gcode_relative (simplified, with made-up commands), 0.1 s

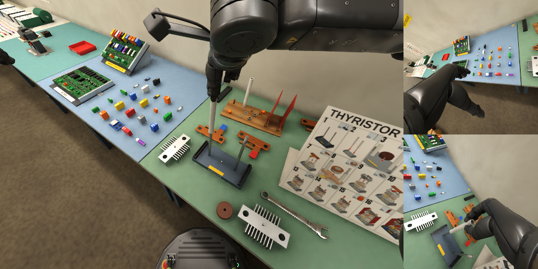R 422 -28 318, 3 3 -100, 100 -8 3, 6, tips 15 35 124, 25 54 126, 6 58 125, -10 43 56, -22 42 51. L 370 407 399, 0 0 -100, -100 0 0, 96, tips 15 12 123, 21 -106 124, 4 -106 125, -13 -107 122, -28 -104 102. Base. Head 0 48. Camera 104 2 560, 62 0 -79, 0 -100 0

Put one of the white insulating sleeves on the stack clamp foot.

T1 G91 G1 X-0.1 Y0.3 Z-19.7 A0.0 B0.0 C0.0 S0.0
